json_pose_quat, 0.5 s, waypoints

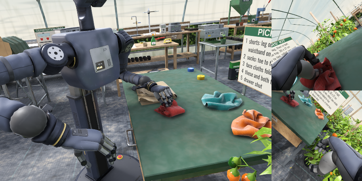R 433 -351 939, 8 12 -99, 55 82 14, 48, tips 15 16 124, 21 79 126, 4 78 125, -13 79 122, -28 81 109. L 380 168 868, 63 -23 -75, -70 25 -67, 7, tips 15 -31 126, 21 -53 127, 4 -52 127, -13 -48 122, -27 -49 109. Base. Camera 794 -590 1317, -58 72 -38, 80 60 -9
{"right": {"position": [0.433, -0.351, 0.939], "rotation": [0.019, 0.291, 0.954, 0.067], "gripper": 0.048, "thumb": [0.015, 0.016, 0.124], "index": [0.021, 0.079, 0.126], "middle": [0.004, 0.078, 0.125], "ring": [-0.013, 0.079, 0.122], "little": [-0.028, 0.081, 0.109]}, "left": {"position": [0.380, 0.168, 0.868], "rotation": [0.204, -0.538, 0.764, -0.292], "gripper": 0.007, "thumb": [0.015, -0.031, 0.126], "index": [0.021, -0.053, 0.127], "middle": [0.004, -0.052, 0.127], "ring": [-0.013, -0.048, 0.122], "little": [-0.027, -0.049, 0.109]}, "base": [0.000, 0.000, 0.000]}

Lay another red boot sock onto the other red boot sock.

{"right": {"index": [0.021, 0.078, 0.126], "little": [-0.027, 0.081, 0.109]}, "left": {"position": [0.368, 0.169, 0.867], "rotation": [0.207, -0.544, 0.760, -0.290], "gripper": 0.000, "thumb": [0.016, -0.049, 0.121], "index": [0.020, -0.042, 0.122], "middle": [0.005, -0.046, 0.124], "ring": [-0.013, -0.047, 0.121], "little": [-0.027, -0.048, 0.109]}}
